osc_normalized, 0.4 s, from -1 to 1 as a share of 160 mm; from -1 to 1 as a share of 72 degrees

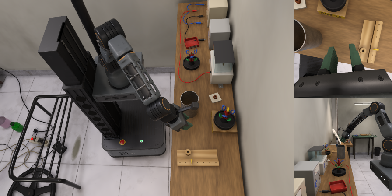R 405 -372 153, 53 6 -85, 27 -96 11, 29. Base. Camera 376 -771 1028, -13 52 -84, 99 1 -15

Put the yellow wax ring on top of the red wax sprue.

[-0.022, -0.600, -0.297, 0.075, -0.051, -0.191, 0.38, 0.000, 0.000, 0.000]
